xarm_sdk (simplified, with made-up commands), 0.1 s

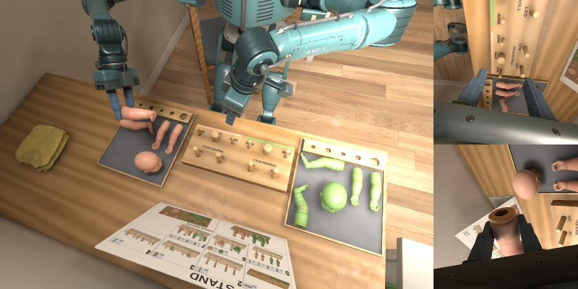R 586 -230 241, 65 22 -73, -76 18 -62, 35. L 512 78 267, -3 -19 -98, 99 -15 0, 56. Base. Camera 832 176 755, -39 -21 -90, -32 95 -8
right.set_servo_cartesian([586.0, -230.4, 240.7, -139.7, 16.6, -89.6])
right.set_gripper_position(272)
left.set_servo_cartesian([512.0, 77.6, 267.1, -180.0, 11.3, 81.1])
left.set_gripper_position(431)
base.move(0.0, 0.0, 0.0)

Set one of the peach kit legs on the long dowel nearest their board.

right.set_servo_cartesian([576.0, -196.6, 265.6, -130.5, 20.0, -87.2])
right.set_gripper_position(1)
left.set_servo_cartesian([518.0, 51.1, 294.4, -177.7, 16.8, 88.2])
